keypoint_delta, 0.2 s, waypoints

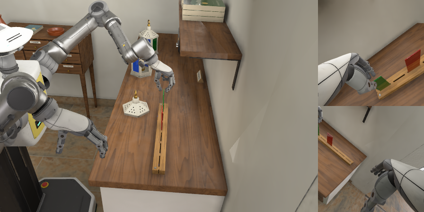R -201 525 524, 0 100 0, 100 0 4, 104, tips 9 -10 133, 25 112 135, 7 113 135, -11 113 131. L 49 659 1085, 1 100 0, -100 1 7, 15, tips 16 -35 134, 25 -66 135, 7 -66 135, -11 -43 71. Base. Camera 1703, 2 58 82, 100 -4 0

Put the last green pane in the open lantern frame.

R500500500501500500501500500 L499516502510500499491500500t501495500i500504500m500505500r500500500 B500500500
